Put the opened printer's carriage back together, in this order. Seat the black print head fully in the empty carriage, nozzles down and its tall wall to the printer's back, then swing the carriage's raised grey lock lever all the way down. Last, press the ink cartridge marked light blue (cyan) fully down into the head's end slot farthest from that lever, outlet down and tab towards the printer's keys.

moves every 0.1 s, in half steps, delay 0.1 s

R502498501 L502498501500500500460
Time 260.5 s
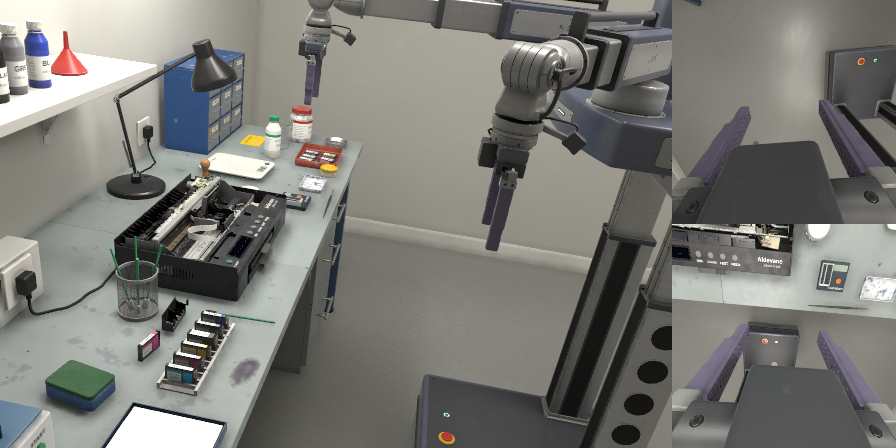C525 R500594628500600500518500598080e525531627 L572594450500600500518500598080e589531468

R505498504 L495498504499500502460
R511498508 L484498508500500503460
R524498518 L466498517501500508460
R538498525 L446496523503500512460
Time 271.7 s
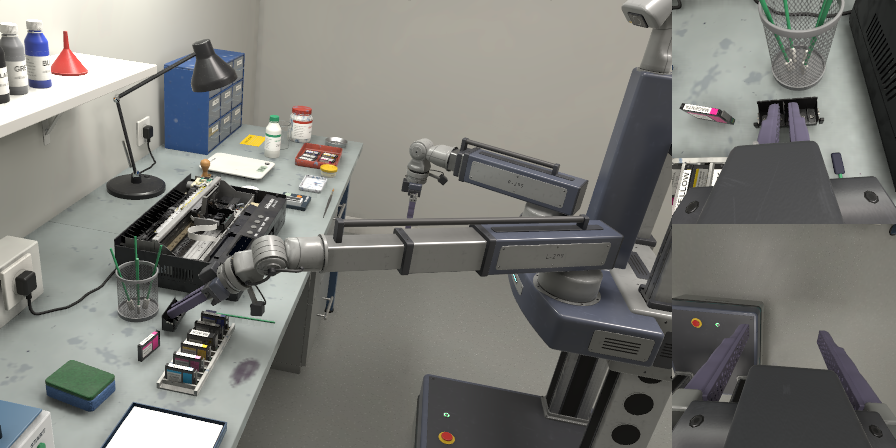C525 R588699684500600500518500598080e608636670 L441677502425565510513500599001e512636502

hold
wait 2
R502494501 L502494501
R502482501e500484500 L502482501e501484498
R500464500e500466500 L500464500e501466498
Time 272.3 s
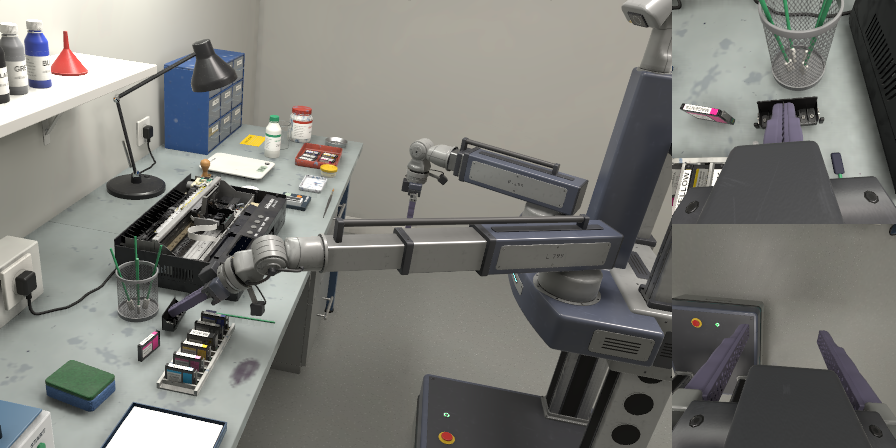C525 R588698684500600500518500598080e608636670 L441677502425565510513500599000e512636502

R501448498e500454500 L501446498e503454500
R501438498e500450500 L501436498e506450499
R502436501e500450500 L502434501e508450499
R500434500e500450500 L500436500e504450501
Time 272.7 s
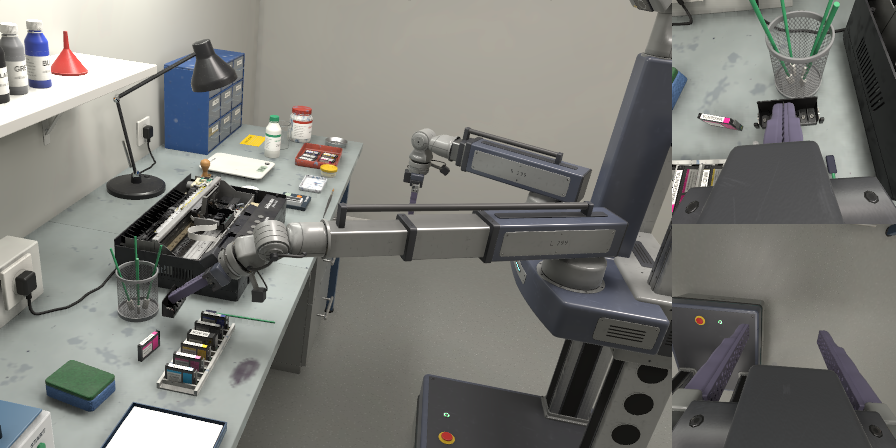C525 R588688684500600500518500598080e608625669 L441666502424564510513500599000e513625502

R500438500e500450500 L500442500e500450500
R500448500e500452500 L500454500e496452499
R502464501e500466500 L502470501e494466501
hold
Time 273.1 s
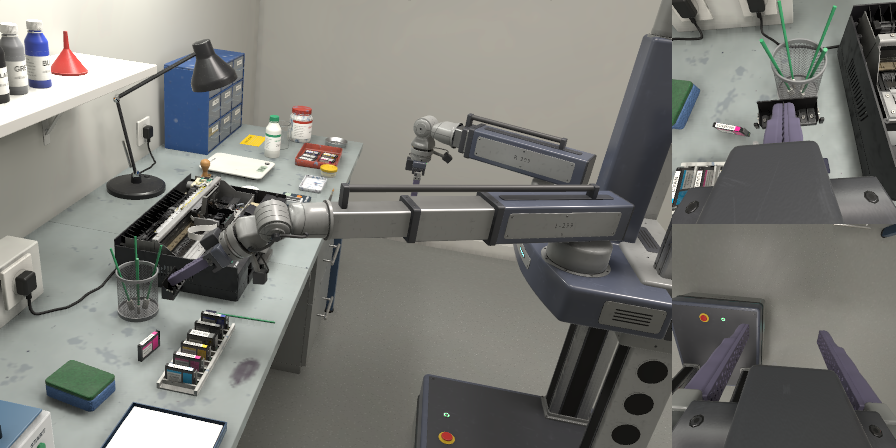C525 R588679684500600500518500598080e608618669 L441658502425565510513500599000e513618502

hold
L500500500
hold
hold
L504490508499500504500
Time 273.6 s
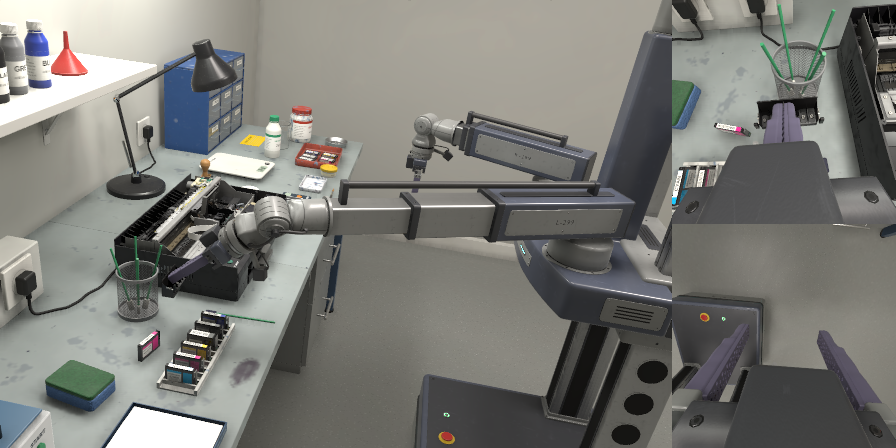C525 R588679684500600500518500598080e608616670 L441657502425565510513500599000e512616502

L507482517501502508500
L514470532503502517500
L519458546504502522500
L524446566503502530500
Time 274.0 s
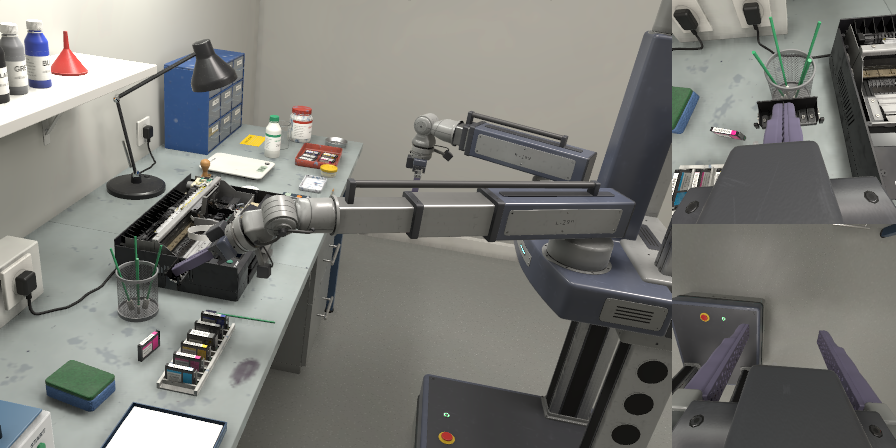C525 R588679684500600500518500598080e608616670 L443654506421560511514500599000e515616504

L528440581505504531500
L529446593505504528500
L530456598504504522500
L528470604502504514500
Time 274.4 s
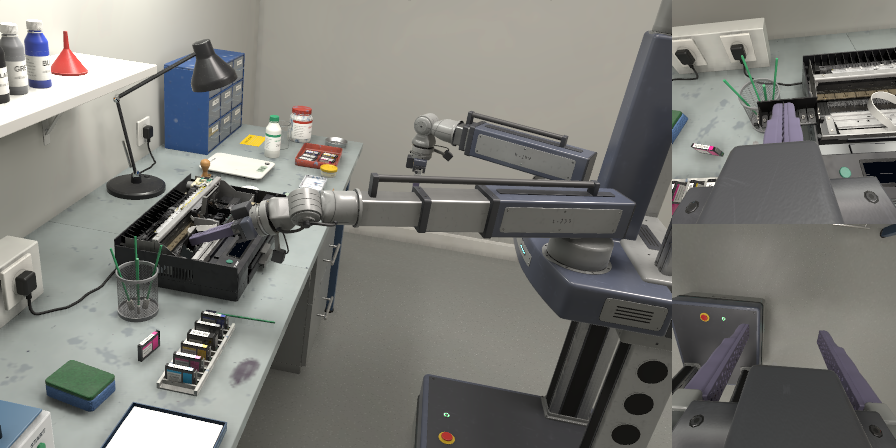C525 R588679684500600500518500598080e608616670 L448644522411544514516500599000e527616515

L528482609501506508500
L524490611502506504500
L520496613502506501500
L516500615500506500500
